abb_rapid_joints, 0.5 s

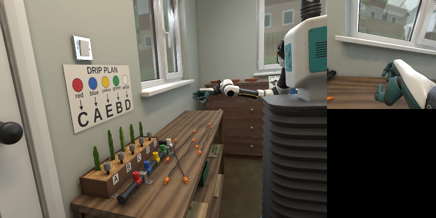R joints -3 40 117 16 -37 57, 526 -343 201, 57 34 -75, 81 -39 43, 14, tips 17 27 106, 17 67 108, 6 44 74, -10 40 67, -21 39 59. Torso joints 309. Base. Camera 311 942 409, 33 -93 -18, -94 -32 -8
MoveAbsJ [-3.3,39.9,116.9,16.4,-36.7,57.0], vmax, fine, tool0;
g_MoveTo 13.7;
Set_thumb [17.4,26.7,106.4];
Set_index [17.3,67.2,107.8];
Set_middle [6.1,43.6,74.1];
Set_ring [-9.9,40.3,66.6];
Set_little [-21.1,38.8,59.4];
Set_torso [308.8];
Set_base [0.0,0.0,0.0];

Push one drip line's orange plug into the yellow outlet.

MoveAbsJ [-4.3,43.3,118.7,13.4,-34.7,63.1], vmax, fine, tool0;
g_MoveTo 13.6;
Set_thumb [17.0,27.0,106.9];
Set_index [16.7,66.5,107.8];
Set_middle [6.0,43.6,74.6];
Set_ring [-10.0,40.3,66.6];
Set_little [-21.6,38.7,59.1];
Set_torso [254.8];
